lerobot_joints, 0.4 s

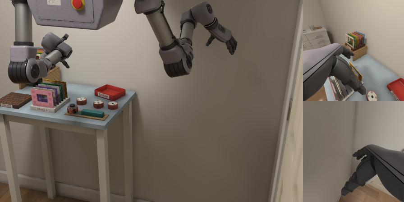R joints 13 19 106 -10 -91 91, 535 -442 341, 46 15 -87, 13 -99 -10, 96, tips 15 -12 123, 26 105 124, 5 106 125, -16 106 122, -40 102 103. L joints -26 -5 120 -36 -53 88, 373 321 226, 53 -16 -83, -33 -94 -4, 96, tips 15 12 123, 26 -105 124, 5 -106 125, -11 -40 66, -27 -36 61. Torso joints 781. Base. Camera -1211 -648 816, 87 27 -40, 30 -95 1
{"right_j1.pos": 13.4, "right_j2.pos": 18.8, "right_j3.pos": 106.3, "right_j4.pos": -10.2, "right_j5.pos": -91.2, "right_j6.pos": 91.1, "right_grip.pos": 100, "right_thumb_x.pos": 15.0, "right_thumb_y.pos": -12.0, "right_thumb_z.pos": 123.1, "right_index_x.pos": 25.9, "right_index_y.pos": 105.4, "right_index_z.pos": 124.4, "right_middle_x.pos": 5.0, "right_middle_y.pos": 106.3, "right_middle_z.pos": 125.3, "right_ring_x.pos": -16.1, "right_ring_y.pos": 106.2, "right_ring_z.pos": 121.8, "right_little_x.pos": -39.7, "right_little_y.pos": 102.0, "right_little_z.pos": 103.2, "left_j1.pos": -25.8, "left_j2.pos": -5.2, "left_j3.pos": 120.1, "left_j4.pos": -35.7, "left_j5.pos": -53.4, "left_j6.pos": 88.4, "left_grip.pos": 100, "left_thumb_x.pos": 15.0, "left_thumb_y.pos": 12.3, "left_thumb_z.pos": 123.0, "left_index_x.pos": 25.9, "left_index_y.pos": -105.4, "left_index_z.pos": 124.4, "left_middle_x.pos": 5.0, "left_middle_y.pos": -106.2, "left_middle_z.pos": 125.3, "left_ring_x.pos": -11.3, "left_ring_y.pos": -39.9, "left_ring_z.pos": 66.3, "left_little_x.pos": -26.8, "left_little_y.pos": -36.5, "left_little_z.pos": 61.3, "t1.pos": 780.7, "forward.pos": 0.0, "left.pos": 0.0, "turn_left.pos": 0.0}

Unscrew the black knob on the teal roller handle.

{"right_j1.pos": 13.5, "right_j2.pos": 18.9, "right_j3.pos": 106.2, "right_j4.pos": -10.1, "right_j5.pos": -91.2, "right_j6.pos": 91.1, "right_grip.pos": 100, "right_thumb_x.pos": 15.0, "right_thumb_y.pos": -12.0, "right_thumb_z.pos": 123.1, "right_index_x.pos": 25.9, "right_index_y.pos": 105.4, "right_index_z.pos": 124.4, "right_middle_x.pos": 5.0, "right_middle_y.pos": 106.3, "right_middle_z.pos": 125.3, "right_ring_x.pos": -16.1, "right_ring_y.pos": 106.2, "right_ring_z.pos": 121.8, "right_little_x.pos": -39.7, "right_little_y.pos": 102.0, "right_little_z.pos": 103.2, "left_j1.pos": -25.8, "left_j2.pos": -5.3, "left_j3.pos": 120.1, "left_j4.pos": -35.7, "left_j5.pos": -53.4, "left_j6.pos": 88.3, "left_grip.pos": 100, "left_thumb_x.pos": 15.0, "left_thumb_y.pos": 11.9, "left_thumb_z.pos": 123.1, "left_index_x.pos": 25.9, "left_index_y.pos": -105.4, "left_index_z.pos": 124.4, "left_middle_x.pos": 5.0, "left_middle_y.pos": -106.2, "left_middle_z.pos": 125.3, "left_ring_x.pos": -11.3, "left_ring_y.pos": -40.1, "left_ring_z.pos": 65.8, "left_little_x.pos": -26.9, "left_little_y.pos": -37.1, "left_little_z.pos": 59.3, "t1.pos": 780.7, "forward.pos": -1.0, "left.pos": -61.7, "turn_left.pos": 0.1}
